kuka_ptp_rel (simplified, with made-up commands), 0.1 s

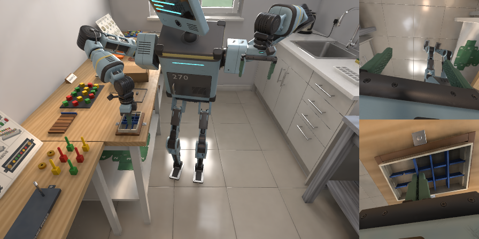R joints -27 135 41 121 -79 61 -38, 436 -255 32, 0 -2 -100, -98 -19 0, 2. L joints 30 129 27 122 -43 90 -140, 332 320 299, 0 0 -100, 0 -100 0, 110. Torso joints 394. Base. Camera 1206 154 675, -78 -15 -60, -19 98 1

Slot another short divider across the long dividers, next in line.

R: PTP_REL {A1 -0.30, A2 0.10, A3 -0.17, A4 -0.04, A5 -0.34, A6 -0.33, A7 0.16}
R: GRIP(4.1)
